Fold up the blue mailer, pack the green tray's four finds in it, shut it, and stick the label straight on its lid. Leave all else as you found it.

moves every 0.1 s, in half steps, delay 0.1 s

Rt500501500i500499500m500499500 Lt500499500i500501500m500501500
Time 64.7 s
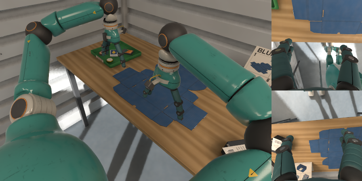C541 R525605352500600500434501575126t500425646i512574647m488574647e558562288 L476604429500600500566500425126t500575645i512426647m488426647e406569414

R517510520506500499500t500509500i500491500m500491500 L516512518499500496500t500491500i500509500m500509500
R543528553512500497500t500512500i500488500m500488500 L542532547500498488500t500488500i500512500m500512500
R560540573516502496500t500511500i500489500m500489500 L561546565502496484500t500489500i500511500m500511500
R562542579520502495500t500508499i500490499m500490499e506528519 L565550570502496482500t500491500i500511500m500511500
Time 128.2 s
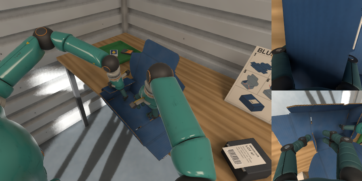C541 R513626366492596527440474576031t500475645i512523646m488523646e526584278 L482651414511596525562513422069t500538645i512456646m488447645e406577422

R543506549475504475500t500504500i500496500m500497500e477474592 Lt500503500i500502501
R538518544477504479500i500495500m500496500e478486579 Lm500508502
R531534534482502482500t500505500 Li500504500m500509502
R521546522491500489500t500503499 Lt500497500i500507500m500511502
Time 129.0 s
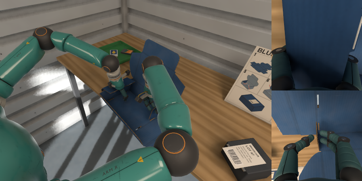C541 R522640376512599508440500580015t500484644i512516646m488517646e522586297 L482651414511596525562513422069t500538645i512457646m488446645e406577422

Lt500501500i500503501m500509502
Lt500503500
R502502502t500503501i500497501m500497501 Li500503501m500508502
Rt500505500i500496500 Lt500503500
Rt500505500i500495500m500495500 Lt500500501
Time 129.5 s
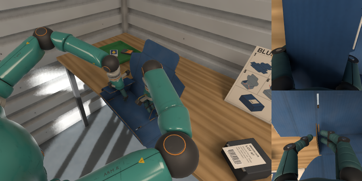C541 R522641376511599509440500580019t500481646i512517647m488518646e522586297 L482651414511596525562513422072t500540645i512456646m488446645e406577422

Rt500506500i500494500m500494500 Lt500496500i500507500m500512502
Rt500505500i500495500m500494500
Rt500505500i500495500m500495500
Rt500505500i500494500m500494500
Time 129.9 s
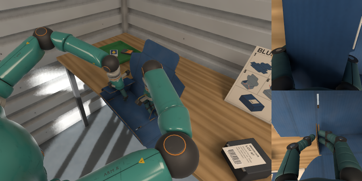C541 R522641376511599509440500580004t500489646i512510647m488511647e522586297 L482651414511596525562513422069t500538645i512457646m488447645e406577422

Rt500505500i500495500m500494500
Rt500505498i500497498m500496498 Lt500501500i500504501m500510502
Rt500513493i500491495m500490494 Lt500502500i500503501m500509502
Rt500521488i500485492m500483491 Lt500503501i500502501m500508502
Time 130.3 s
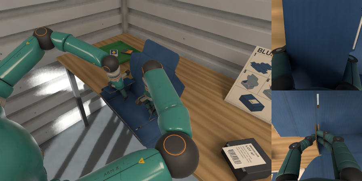C541 R522641376511599509440500580000t500492646i512507646m488509647e522586297 L482651414511596525562513422069t500538645i512456646m488447645e406577422

Rt500521487i500484492m500482491 Lt500503500
Rt500521488i500483492m500481491 Lt500503500
Rt500521488 Lt500499500i500504501m500509502
Lt500496499i500507500m500512501
Lt500496500
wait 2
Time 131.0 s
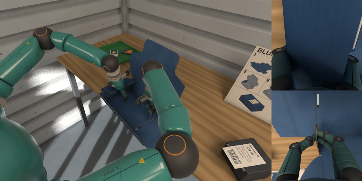C541 R522641376511599509440500580000t500493645i512507646m488508646e522586297 L482651414511596525562513422068t500538645i512457646m488449645e406577422

R502504502 Lm500509502
R498508498505502491500 Lt500501500i500504501m500508502
R492512497510502485500 Lt500502500i500503501m500507502
R487516494514500482500 Lt500503500i500502501m500507502
R489518495514500482500 Lt500502500i500502500m500505501
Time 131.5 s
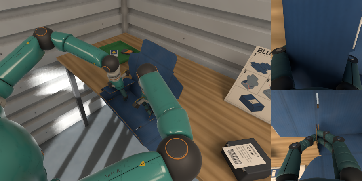C541 R521643375521597516440500580000t500493645i512507646m488508646e524586293 L482651414511596525562513422071t500539645i512456646m488447645e406577422

R491520495512500484500 L500530498493500493500t500499500i500501500m500502500
R492522497510500485500 L500522498493500491500t500499500i500501500m500501500
R494524497510500485500e503500490 L500514498493502491500t500501500i500499500m500499500
R496524497510500485500e501500494 L499506496493502491500t500503500i500498500m500499501
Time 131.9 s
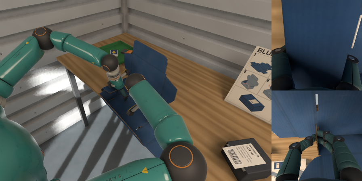C541 R518646374532591525440500580000t500493645i512507646m488508646e524586290 L483651414513597522561509421073t500540645i512454646m488444644e405577423

R500518500507500491500 L499500496493502489500t500504500i500497500m500498501
L499492496493502491500t500518500i500489501m500492502
L499488496493502491500t500525499i500485500m500492502
L500482498493502491500t500524498i500487500m500490502
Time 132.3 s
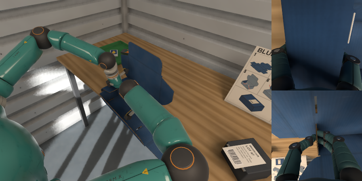C541 R518646374536589528440499580000t500493645i512507646m488507646e525586289 L482649413519597517560502420098t500555646i512444646m488436646e401577425

L498476500488500485500t500508499i500496500m500496501
L496470502483498478500t500498500m500502500
L494470503481498474500t500495501m500507500
L496472502479500474500t500497501i500502500m500508500
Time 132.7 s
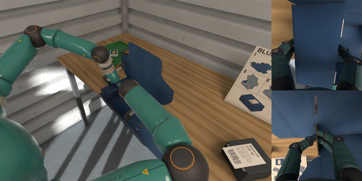C541 R518646374536589528440499580000t500493645i512507646m488507646e525586289 L482643413530595508560488421109t500563645i512439646m488434646e394577428

L496474502477500477500
L495476505475498477500
L493480505475498475500e441512514
L493482505475498475500
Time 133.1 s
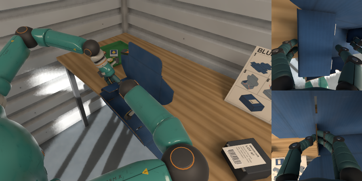C541 R518646374536589528440499580000t500493645i512507646m488507646e525586289 L481637413549586490555460427104t500561645i512441646m488440646e378581433

L493484505475498477500
L493486507473498477500
L495486507473500475500
L495486505477500477500
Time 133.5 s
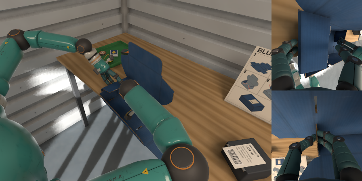C541 R518646374536589528440499580000t500493645i512507646m488507646e525586289 L479633414562575477548440436104t500561645i512441646m488439646e369584434

L498490502486498486500
Lm500503501
L502502500498500500500m500504501
Lm500505501
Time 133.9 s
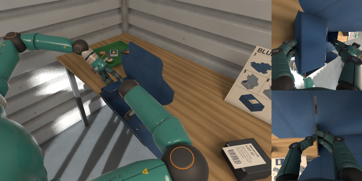C541 R518646374536589528440499580000t500493645i512507646m488507646e525586289 L479631414569567472543431442105t500561646i512441646m488437646e363588435

Lm500506501
Lt500497500i500504500m500503501
L501510504i500504501m500505502
L499518506500500502500t500495501i500506501m500507502
L499516506502500502500t500495501m500507501
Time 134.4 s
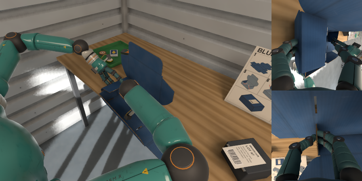C541 R518646374536589528440499580000t500493645i512507646m488507646e525586289 L479632415569567471543431442102t500559646i512442646m488438646e363588435

L499510504
L499506504i500502500m500504500
L499506504500500502500t500498500i500502500m500503500
L499506504502500502500t500497500i500503500m500504500
